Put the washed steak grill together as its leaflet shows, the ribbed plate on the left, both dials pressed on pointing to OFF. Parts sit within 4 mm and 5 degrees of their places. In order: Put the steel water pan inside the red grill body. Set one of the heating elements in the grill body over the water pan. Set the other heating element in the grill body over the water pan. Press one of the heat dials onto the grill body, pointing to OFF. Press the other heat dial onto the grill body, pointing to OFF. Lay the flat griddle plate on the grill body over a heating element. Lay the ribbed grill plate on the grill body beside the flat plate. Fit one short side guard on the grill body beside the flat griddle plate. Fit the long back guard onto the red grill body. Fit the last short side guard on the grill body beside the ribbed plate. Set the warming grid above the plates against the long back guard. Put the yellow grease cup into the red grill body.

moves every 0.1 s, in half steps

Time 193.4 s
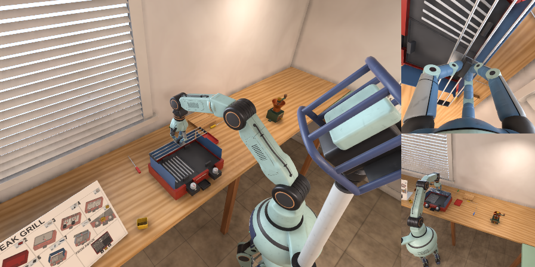C540 R478725506497600502433496574005t500481646i505504646m495504646e544639449

R499518502498500499500
R499536502
R499538502
R500528500
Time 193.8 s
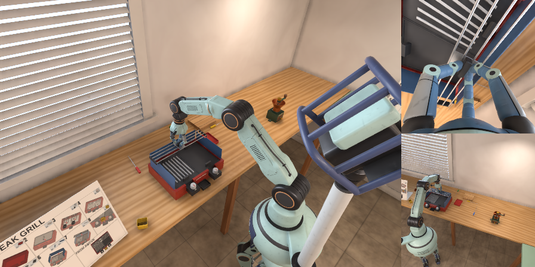C540 R478732506497600502433497574005t500481646i505504646m495504646e542641451

R500524500
R500520500
R500512500
hold
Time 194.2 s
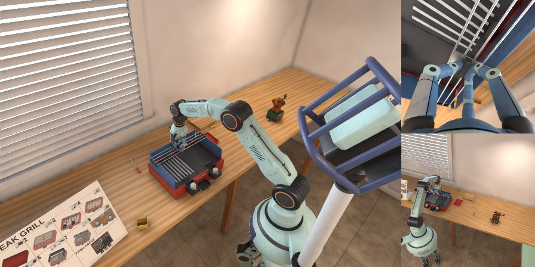C540 R478735506497600502433497574005t500481646i505504646m495504646e541642451

hold
R500500500t500517491i479487484m520488484
R500498500t500499500i499500500m501500500
Rt500498500i502501500m498501500
Rt500497500i503502500m497502500
Rt500493499i511506499m489506499
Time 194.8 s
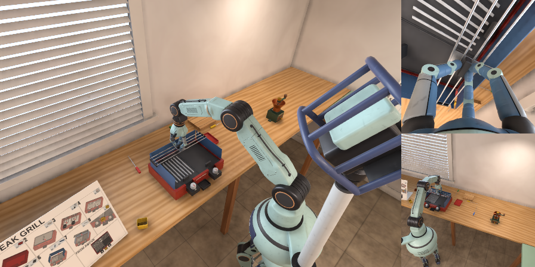C540 R478735506497600502433497574012t500477646i507506647m493506646e541642451

R500498500t500492500i512506500m488506500
R500490500t500497500
R500482500t500503501m495502501
R500474500t500507500i502500500
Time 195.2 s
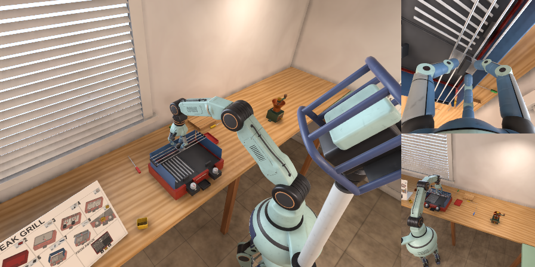C540 R478733506497600502433497574031t500472646i518512647m481511646e542642451

R501474498t500505500
R501482498
R500494500
hold
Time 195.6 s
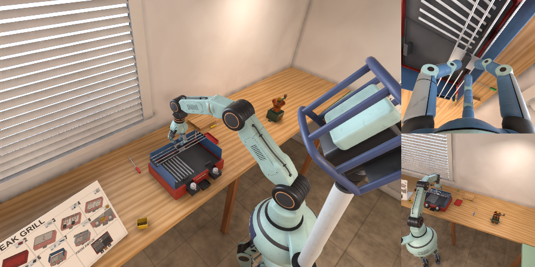C540 R478729506497600502433497574029t500477646i519511646m481512647e543640450

hold
R497484491503496502500t500504500i497499500m503498500
R490472475506490506500t500507497i490494495m510494495
R479472441513480513500t500503500i498499500m502498500
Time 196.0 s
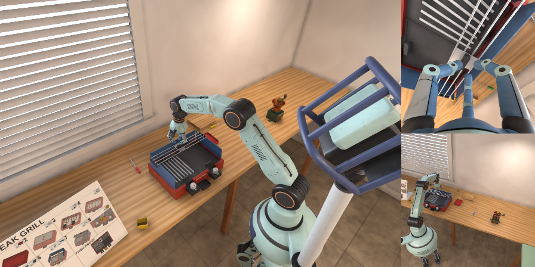C540 R477726503495600504430494571021t500481646i516509646m484509646e544637448

R467480410520470520500t500508497i489493495m511493495
R461488391522466521500t500498502i503502502m497502502
R457496386521466519500i504502502
R453504384517466511500t500496502
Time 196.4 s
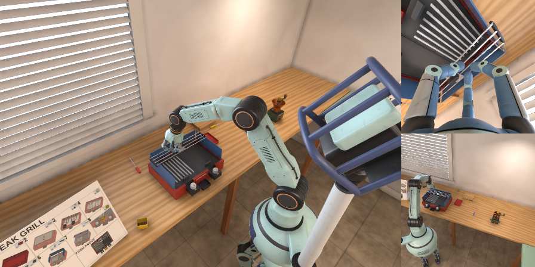C540 R468724482478596516418473550017t500482646i514508645m487508645e549625432

R452510383514466504500
R452518386511468502500
R452524386508470498500
R452530386508470495500
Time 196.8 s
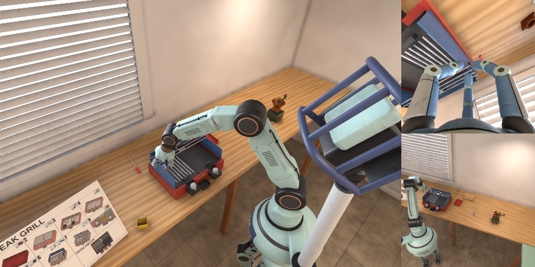C540 R457727456472594519409468526021t500481647i516509646m484510646e546624421

R452534390509470494500
R453540391511470490500
R453548391516470486500
R455554393522472481500
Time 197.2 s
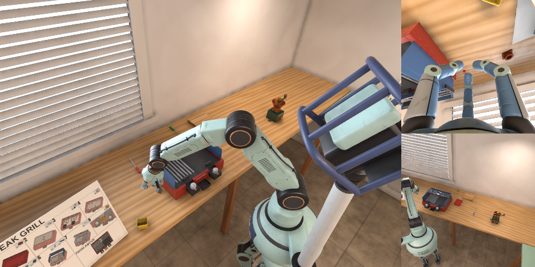C540 R447736432475594522403474501021t500481647i516509646m484510646e536630411

R455558397524474477500
R458564406523476475500
R465570421522480474500
R478564445516486482500
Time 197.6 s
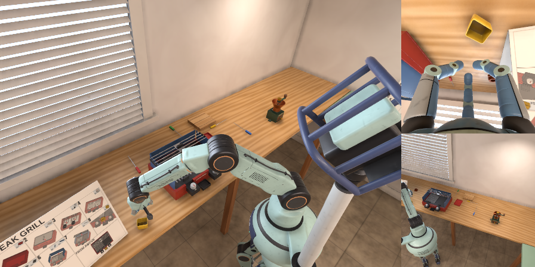C540 R439750412488593536402495480021t500481647i516509646m484510646e521648398

R488550471509492489500
R495526490
R499510497
hold
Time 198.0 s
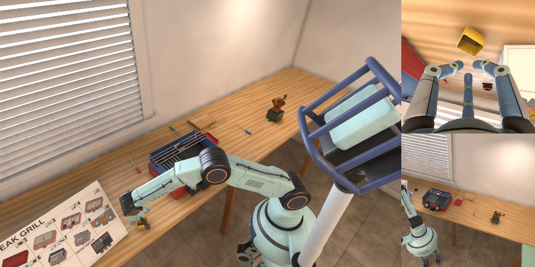C540 R437757408491592539403501477021t500481647i516509646m484510646e517655395

hold
R494512487502500501500
R489526476
R491540477
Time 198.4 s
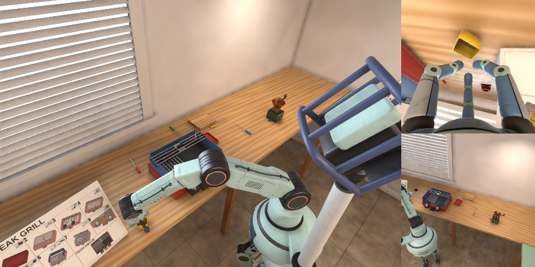C540 R436759405491591540403500477021t500481647i516509646m484510646e516658393

R494548484
R495544492
R498534499
R500520500
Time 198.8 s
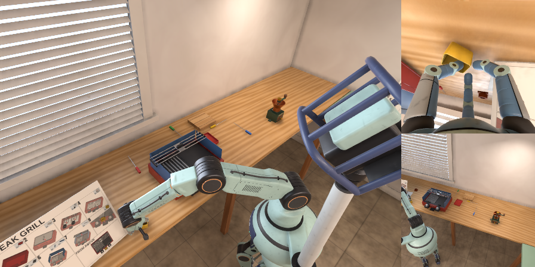C540 R435769403491591540403500477021t500481647i516509646m484510646e513665392

hold
hold
Rt500505500i496498500m504498500
hold
Rt500505500i496498500m504497500
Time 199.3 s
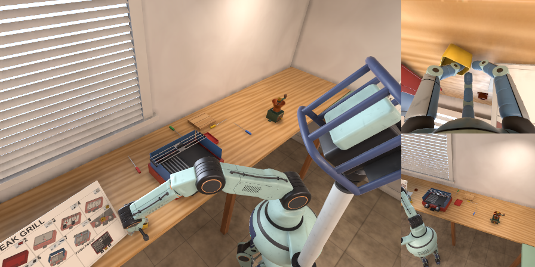C540 R435769403491591540403500477016t500485647i514508647m486508646e513665392

Rt500505500i496498500m504497500
Rt500505500i496498500m504497500
Rt500505500i496497500m504497500
Rt500500499i496497500m501500500
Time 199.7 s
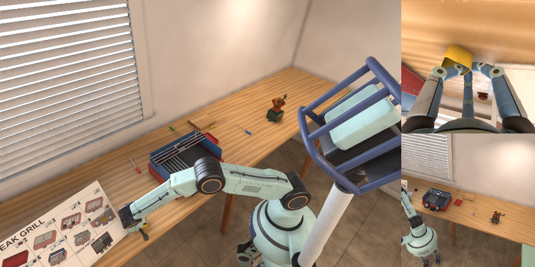C540 R435769403491591540403500477007t500489647i510506647m490506647e513665392

Ri495497500
Rt500500499i495496499m499500499
Rt500514493i486492490m515490490
Rt500526485i474484477m529483477
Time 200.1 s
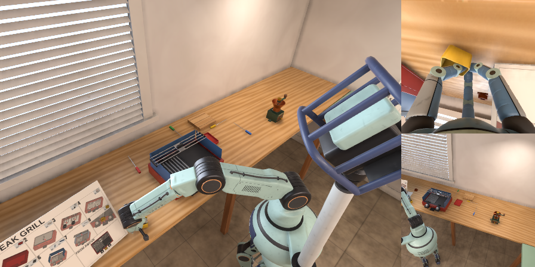C540 R435769403491591540403500477002t500489646i505504646m492505645e513665392

Rt500533476i467480464m536479465
Rt500531477i468480465
Rt500530478i467480464
Rm532479467
hold
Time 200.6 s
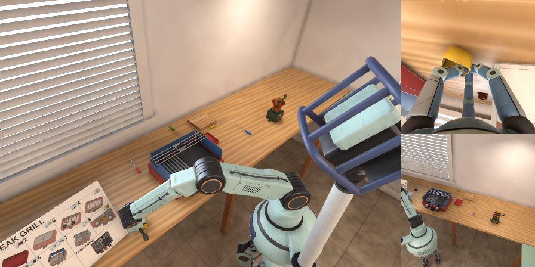C540 R435769403491591540403500477000t500492645i505504645m495505644e513665392

hold
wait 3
R500484500
R503462499500498500500
R511440498500494500500
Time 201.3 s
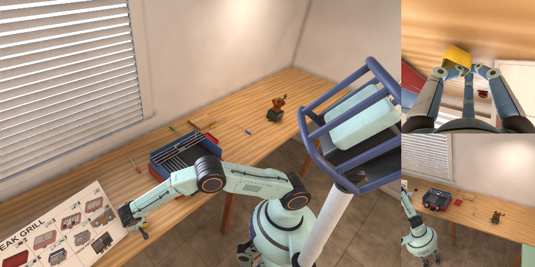C540 R435766403490591540403500476000t500492645i505504645m495505644e514662392

R522424495500488500500
R541416491500478500500
R559418486501468498500
R570426483501462498500
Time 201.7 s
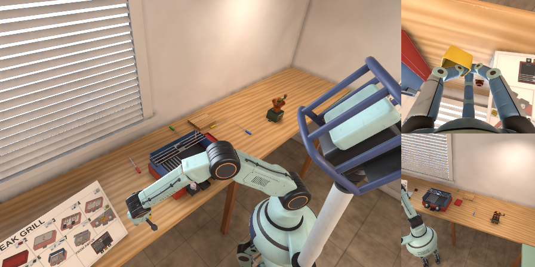C540 R442751402485591538407500464000t500492645i505504645m495505644e525643393

R570440483501462498500
R561458487501468498500
R547472490499476497500
R525486495499486497500
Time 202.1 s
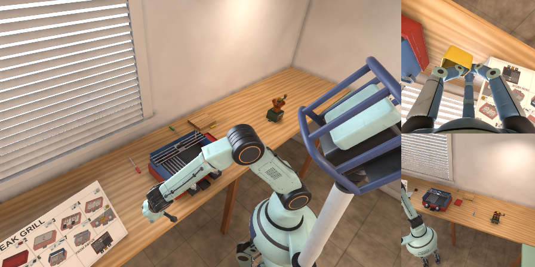C540 R457738398475591533421500439000t500492645i505504645m495505644e540628394

R507496497
hold
hold
hold
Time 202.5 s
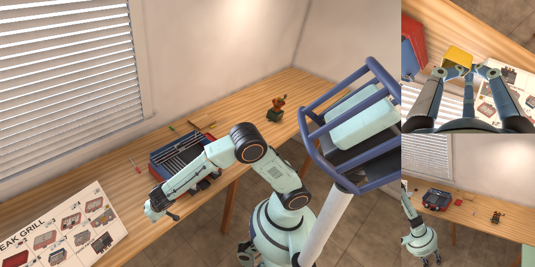C540 R458738398475591532422501438000t500492645i505504645m495505644e541627394

B496497496
B490491490
B483484483
B476478477
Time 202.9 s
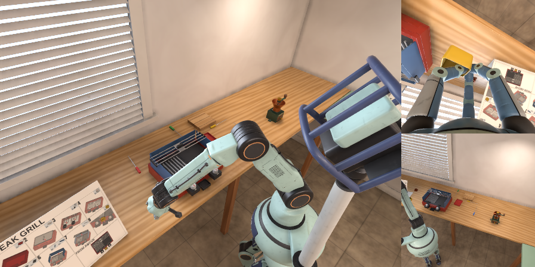C540 R462738404476591533420501440000t500492645i505504645m495505644e545627399

B471473472
B467470468
B465468466
B464468465
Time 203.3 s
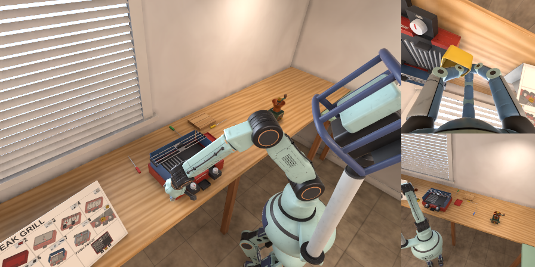C540 R478738428479591535415501448000t500492645i505504645m495505644e561627414

B465469466
B468471468
B472475472
B476479477
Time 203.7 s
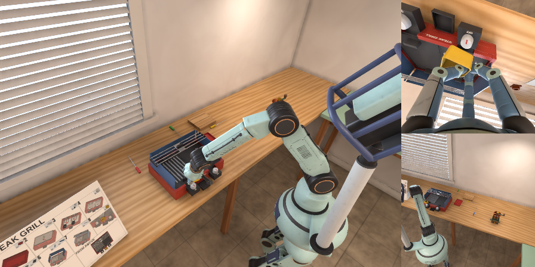C540 R498737450483591537410500457000t500492645i505504645m495505644e578627428

B483484484
B491491490
B497497496
hold
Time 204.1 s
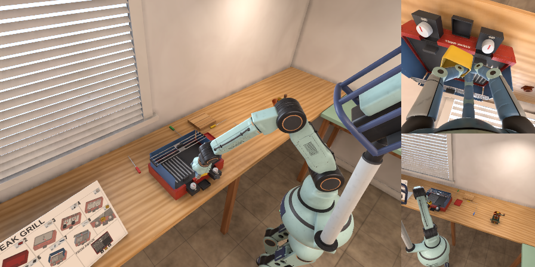C540 R505737458484591538408500460000t500492645i505504645m495505644e584627433

hold
R502500501
hold
hold
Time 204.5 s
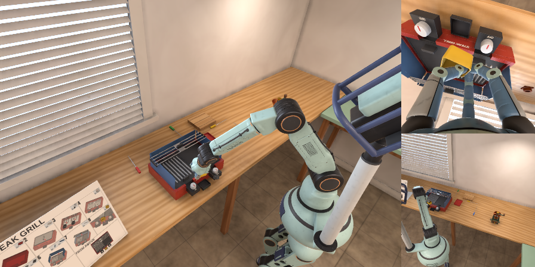C540 R505738457484591538409501460000t500492645i505504645m495505644e584627433

hold
R525496495500492500500
R550494489498486499500
R551504490498480499500
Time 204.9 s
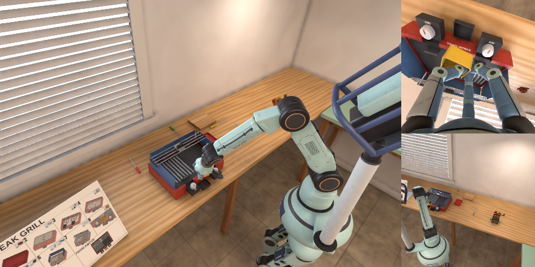C540 R510737456482591536411501455000t500492645i505504645m495505644e589624433

R535526497498476499500
R507556512498474499500
R488576523499476497500
R483572522499484497500
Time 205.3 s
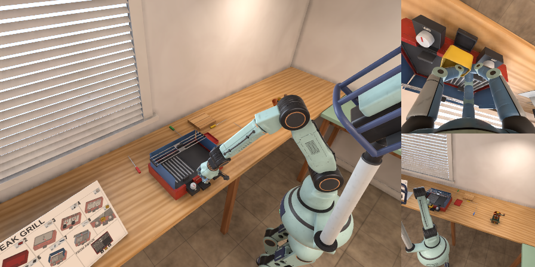C540 R513748458477592532421501439000t500492645i505504645m495505644e586626435

R489552514498492499500
R496528507
hold
R500500500
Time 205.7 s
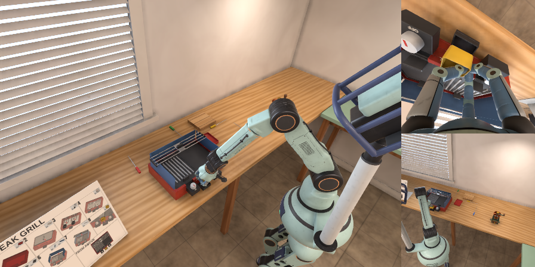C540 R511755460476592530423501436000t500492645i505504645m495505644e582630437

hold
R500504500
R500520500502498501500
R499534502
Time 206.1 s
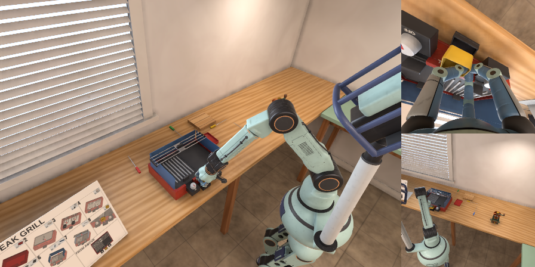C540 R511758460476592531424501435000t500492645i505504645m495505644e581631437

R497534501
R498528499
R500524500
R502520501
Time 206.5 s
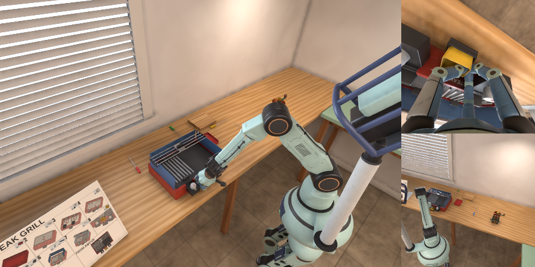C540 R511764460476592531424501435000t500492645i505504645m495505644e577635437

R500512500
R500504500
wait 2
Rt500516491i481488485m519488486
Rt500499500i499500500m501500500
Rt500498500i502501500m498501500
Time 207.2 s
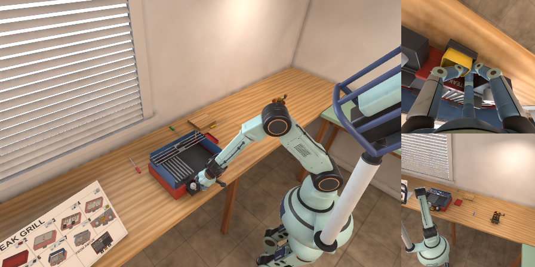C540 R511765460475592531424501435001t500490646i506505646m494506645e576635438

Rt500496500i503502500m497502500
Rt500494500i507503500m495502500
Rt500493500i508503501m493502501
Rt500496501i510504502m491503502
